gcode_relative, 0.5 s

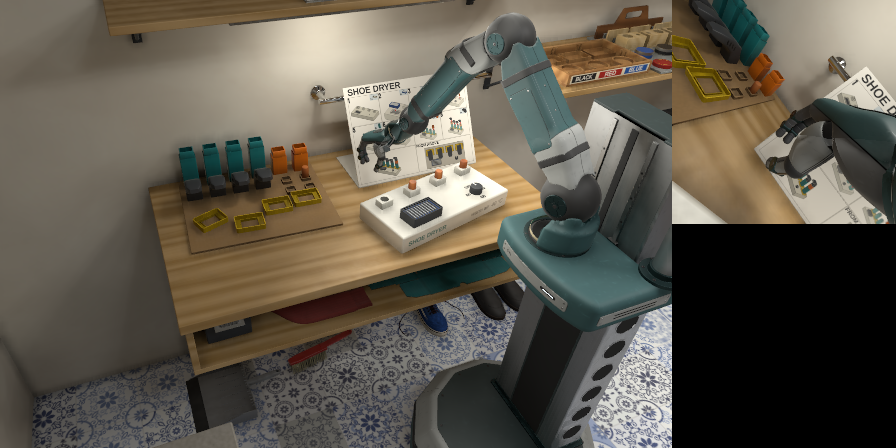R 247 -553 906, 2 -11 -99, 32 -94 11, 34, tips 15 22 124, 24 72 125, 6 71 125. Base. Camera 848 669 1751, -29 -73 -62, -93 37 1

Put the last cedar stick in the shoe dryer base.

G91 G1 X88.5 Y-73.2 Z-14.1 A-1.5 B-1.2 C4.9 S34.2
